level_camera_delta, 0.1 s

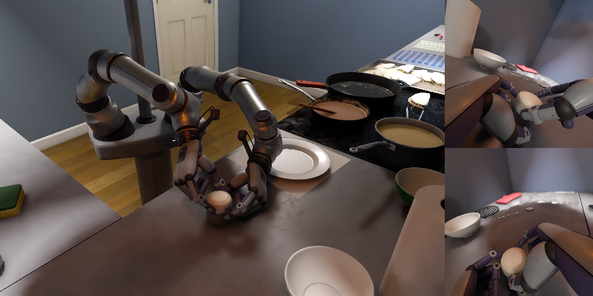R -15 513 611, 60 76 -27, -48 7 -87, 26, tips 13 17 136, 26 86 138, 6 32 90, -11 28 79. L 1 545 609, -78 46 -42, -41 12 90, 28, tips 15 -15 137, 26 -86 138, 5 -32 79, -11 -28 71. Camera 564, 0 52 85, 100 0 0

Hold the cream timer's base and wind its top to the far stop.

R501503501498528498485t508529494i498469492m500499495r500499495 L500502500500499500485t506463491i497538488m500500500r500500500
